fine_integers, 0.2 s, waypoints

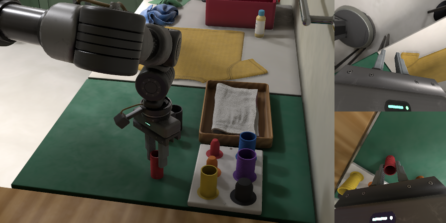R 404 -441 53, 0 0 -100, -26 97 0, 30. L 470 230 182, 0 0 -100, 98 17 0, 27. Camera 28 -1213 716, 39 75 -53, 88 -47 -1
40429,-44077,5271,4046,-31123,1,2973,47001,23023,18177,-20162,-24034,-34,2703

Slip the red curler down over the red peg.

42261,-44098,7251,4055,-31153,-81,2521,47013,23037,18175,-20044,-24137,-25,2703
